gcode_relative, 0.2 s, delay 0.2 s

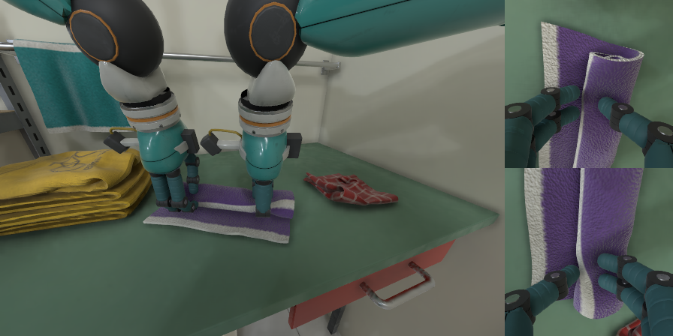R 454 -19 898, 32 -2 -95, 95 -5 32, 18, tips 0 -18 145, 12 17 147, -12 17 147. L 469 115 899, 31 -3 -95, 95 -7 31, 18, tips 0 18 145, 12 -17 147, -12 -17 146. Base. Head 0 24. Camera 201 0 1073, 91 0 -41, 0 -100 0

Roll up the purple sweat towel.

T1 G91 G1 X-2.0 Y0.0 Z7.1 A0.0 B0.0 C0.0 S10.3
T1 M100 (thumb) 0.0 5.7 -1.0
T1 M100 (index) 0.0 -4.5 -1.0
T1 M100 (middle) 0.0 -5.5 -1.2
T2 G91 G1 X-1.9 Y0.0 Z8.1 A0.0 B0.0 C0.0 S10.8
T2 M100 (thumb) 0.0 -5.1 -1.0
T2 M100 (index) 0.0 3.6 -0.8
T2 M100 (middle) 0.0 4.3 -1.2
